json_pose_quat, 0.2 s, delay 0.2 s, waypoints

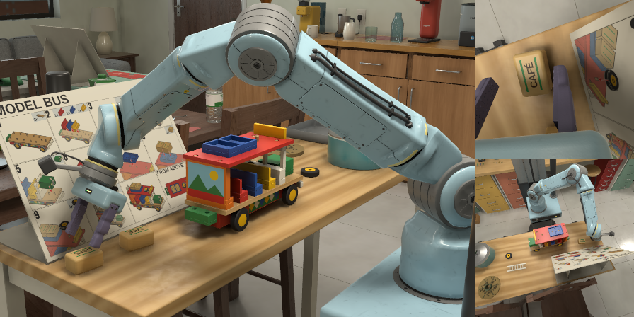R 573 388 63, 7 52 -85, 99 -12 1, 64. Camera -273 1010 485, 59 -76 -28, -79 -62 0
{"arm": {"position": [0.573, 0.388, 0.063], "rotation": [0.176, -0.718, -0.640, -0.207], "gripper": 0.064}}

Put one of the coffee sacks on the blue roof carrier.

{"arm": {"position": [0.564, 0.391, 0.035], "rotation": [0.176, -0.718, -0.641, -0.207], "gripper": 0.052}}
